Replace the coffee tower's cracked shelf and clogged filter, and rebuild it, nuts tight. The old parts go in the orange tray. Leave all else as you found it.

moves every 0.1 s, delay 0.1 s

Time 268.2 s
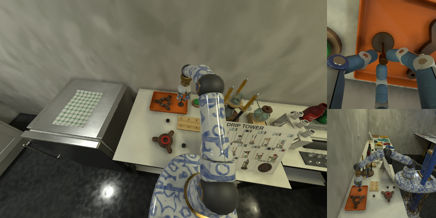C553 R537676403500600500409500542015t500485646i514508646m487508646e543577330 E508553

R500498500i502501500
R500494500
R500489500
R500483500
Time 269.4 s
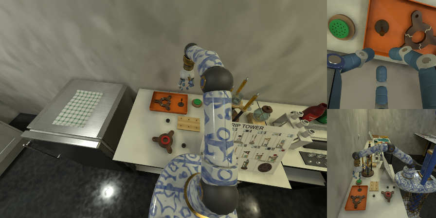C553 R537646403500600500409500542026t500480646i518511647m482510646e543566323 E508553

R500465500
R501476500
R501486500
R500494500
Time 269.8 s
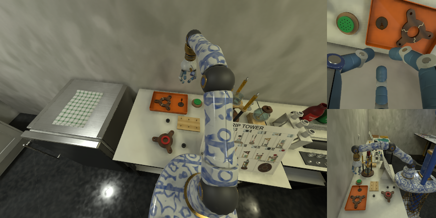C553 R537630403500600500409500542026t500480646i518511647m482510646e543564321 E508553

hold
hold
hold
B500499500
B500493500
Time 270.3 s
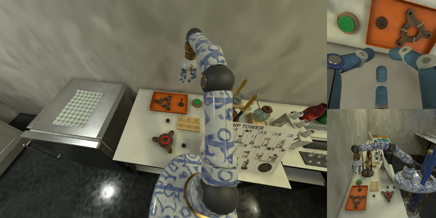C553 R537629403500600500409500542026t500480646i518511647m482510646e542564322 E508553

B500483500
B500471500
R503499499500500500500 B500461500
B500453500
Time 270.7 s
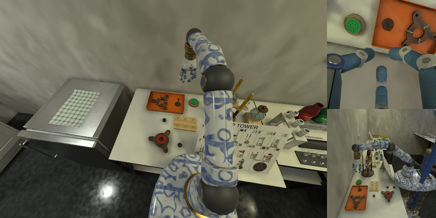C553 R537629403500600500409500542026t500480646i518511647m482510646e541564322 E508553

B501447499
R501500500 B501443499
B500442499
B500444500
